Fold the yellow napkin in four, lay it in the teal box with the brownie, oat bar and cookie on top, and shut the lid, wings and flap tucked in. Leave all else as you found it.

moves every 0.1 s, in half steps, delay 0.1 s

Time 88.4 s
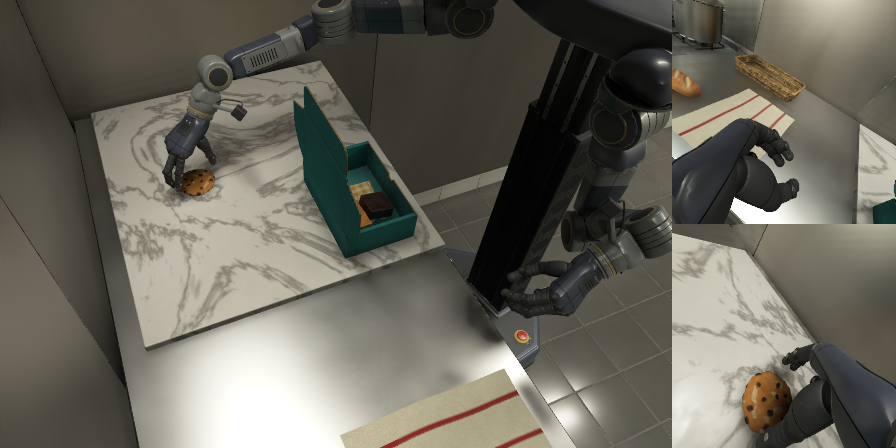C551 R420736475499600498435498424096t515491624i524602625m506602625r490540566l479539560e500676538 L577704376424556534536491593023t515472624i524434625m506434625r490459566l478461560e637734432

R503534500
R501528501
R503516500
R504508501
hold
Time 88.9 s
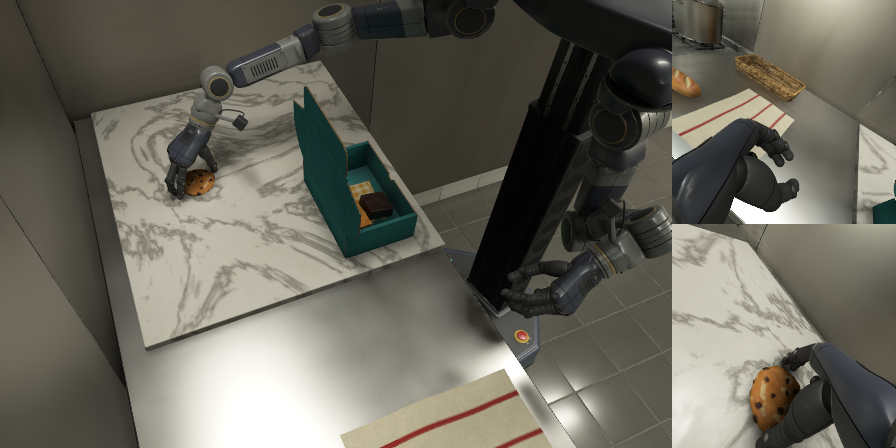C551 R419743475499600498435498424096t515491624i524602625m506602625r490540566l479539560e501680536 L578704376424556534536492593023t515472624i524434625m506434625r490459566l478461560e637734432

hold
Rt500506501i500495500m500495500
Rm500494500
Rt500507501i500495500
Ri500495500m500494501
Rt500508501i500495500m500493501
Ri500495500
Rt500503501i500495500
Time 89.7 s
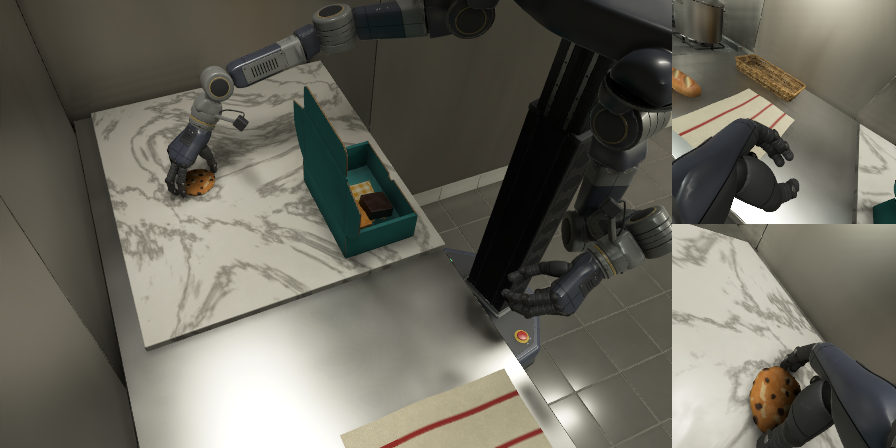C551 R419743475499600498435498424088t515493624i524592625m506599625r490540566l479539560e501680536 L578704376424556534536491593023t515472624i524434625m506434625r490459566l478461560e637734432

Rt500502501i500495500
Ri500501500m500494501
Ri500501500
Rm500494500
Rt500502500m500495500
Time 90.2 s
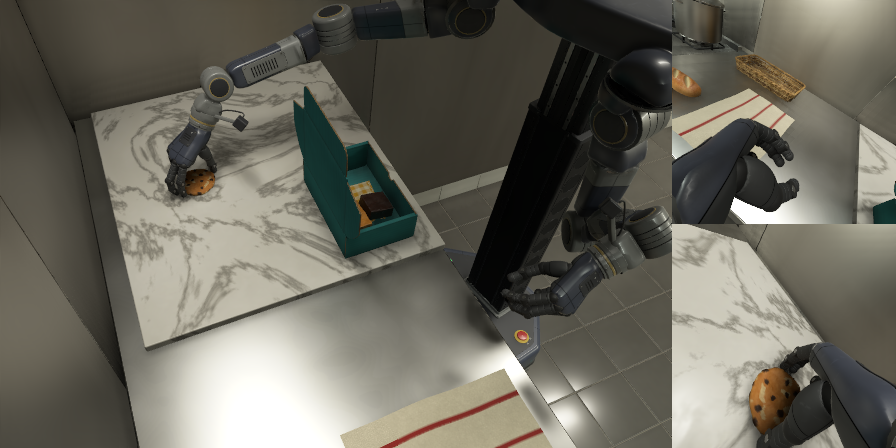C551 R419743475498600498435497424087t515492624i524591625m506597625r490540566l479539560e501680536 L578704376424556534536491593023t515472624i524434625m506434625r490459566l478461560e637734432

Rm500495500
Rm500494500
hold
hold
Rm500494501
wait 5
Rt501506501i500498500m500498500
Rt501511502i500496500m500496500r500501498l500500498
Rt501512502r500500497
Ri500496500m500495500l501500497
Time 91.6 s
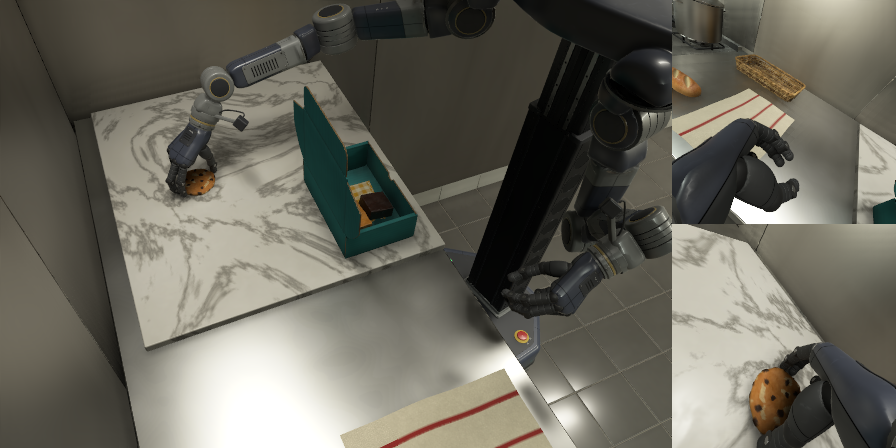C551 R419743475498600498435497424084t515493624i524590625m506592625r490540566l479539559e501680536 L578704376424556534536491593023t515472624i524434625m506434625r490459566l478461560e637734432

Rr500500497
Ri499496501r500500497l501500498
Ri499495501r500500497l500500498
R503504503
R503488503r500501497l500500498
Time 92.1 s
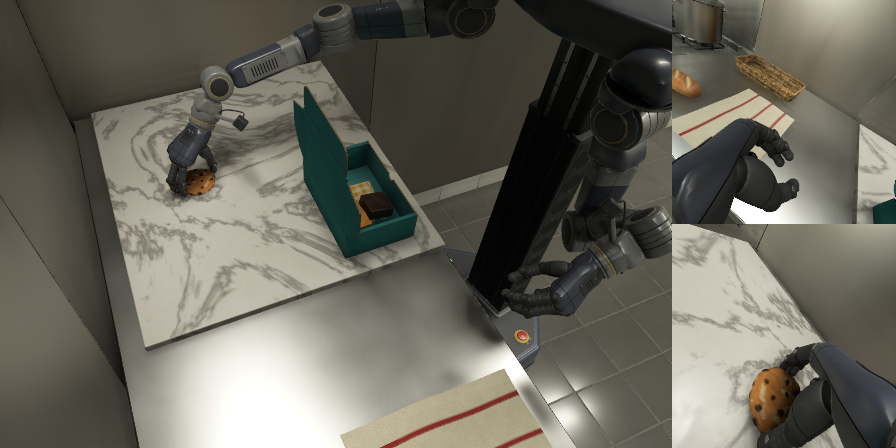C551 R419743475499600498435498424081t515494624i524590626m506591625r490540561l479540555e501680536 L578704376424556534536491593023t515472624i524434625m506434625r490459566l478461560e637734432

R503468503
R504450504
R510446507t500509501r500501499l500501499e497470523
R524454524
R542468541500498500500
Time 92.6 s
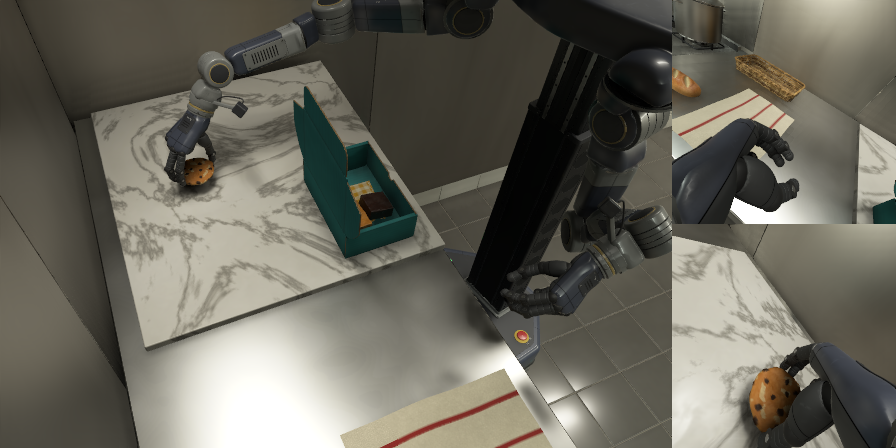C551 R421733476499600498435498424080t515495624i524591626m506590625r490541558l478540553e501675540 L577704376424556534536491593023t515472624i524434625m506434625r490459566l478461560e637734432

R557478556499496501500
R569484561e539496594
R577486561497498500500e545492591
R578484557
R580486553
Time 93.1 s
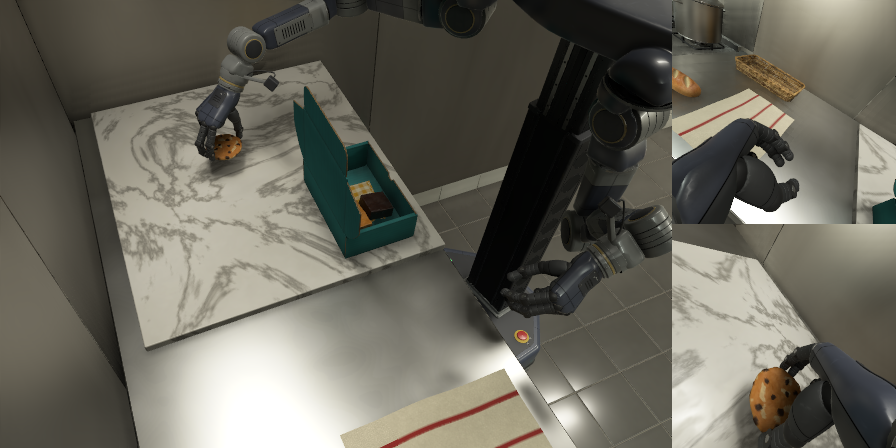C551 R438728492497600497437496423080t515495624i524591626m506590625r490541558l478541553e510673564 L577704376424556534536492593023t515472624i524434625m506434625r490459566l478461560e637734432

R583486550500500500500
R585486544e562488566
R587484540499502499500e564486560
R590484534499502499500e567488554
R592484529499502501500
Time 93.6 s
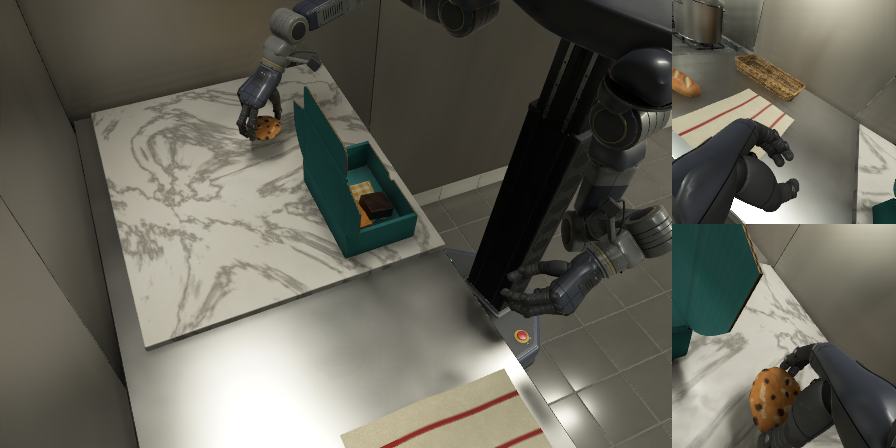C551 R460724504497600496436495424080t515495624i524591626m506590625r490541558l478541553e527671584 L577704376424556534536492593023t515472624i524434625m506434625r490459566l478461560e637734432

R594484519499502501500
R595484509499502499500
R595484495499502499500e551486525
R593486482500502500500
R587486465500502500500
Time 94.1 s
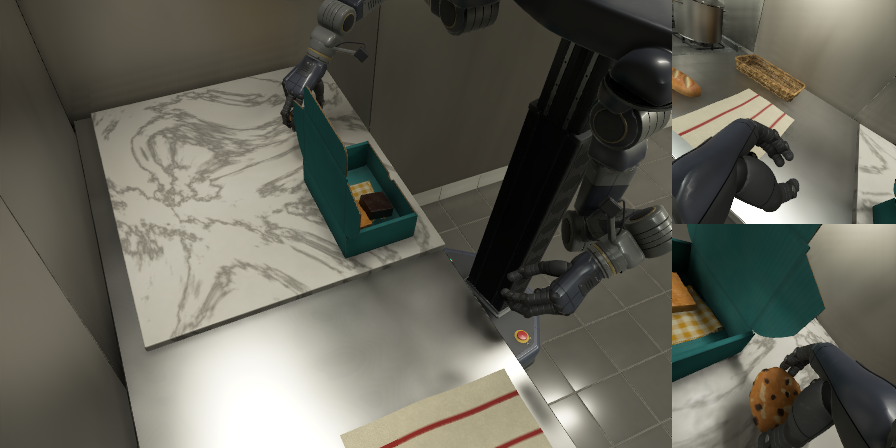C551 R486720507496600495434493425080t515495624i524591626m506590625r490541558l478541553e545669595 L577704376424556534536491593023t515472624i524434625m506434625r490459566l478461560e637734432

R580486452
R571490438499498501500
R560492427
R549492419499498499500
R541492415499498499500e399522432
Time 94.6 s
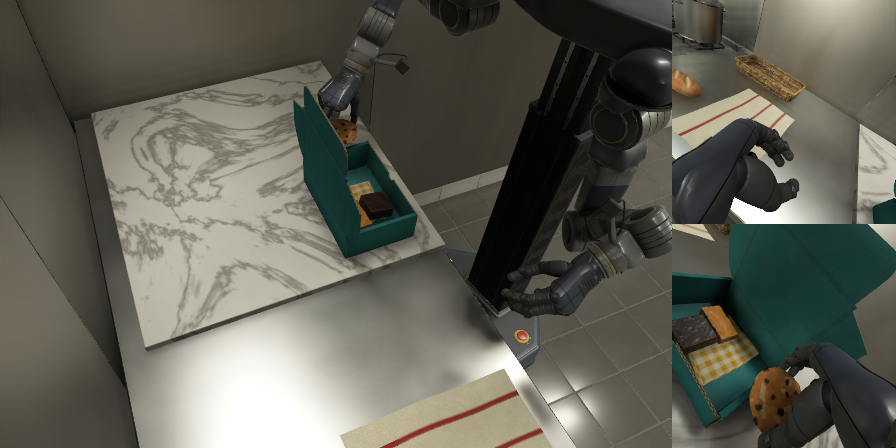C551 R505718491495600494434492425080t515495624i524591626m506590625r490541558l478541553e541672592 L578704376424556534536492593023t515472624i524434625m506434625r490459566l478461560e637734432

R533494412500496500500e394518416
R526496413499496501500e406520408
R520496430e430514420
R516496452499498501500
R510498476
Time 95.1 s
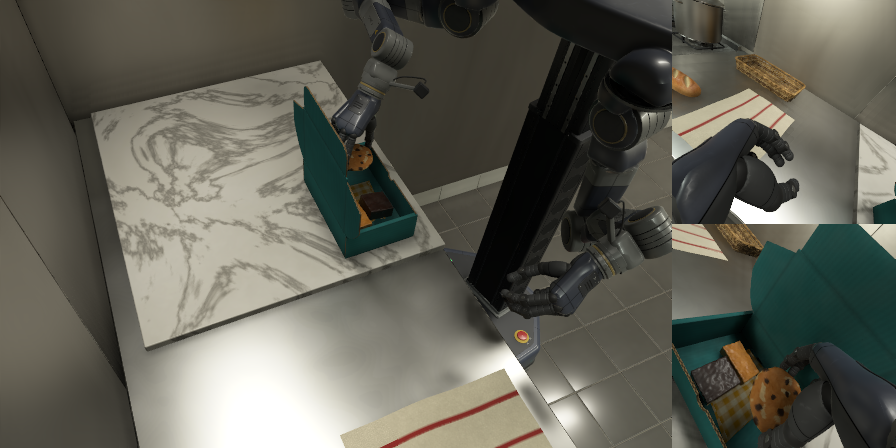C551 R512716468494600493437491423080t515495624i524591626m506590625r490541558l478541553e514678568 L577704376424556534536491593023t515472624i524434625m506434625r490459566l478461560e637734432

R504498493
hold
hold
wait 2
R501500501
R500500503
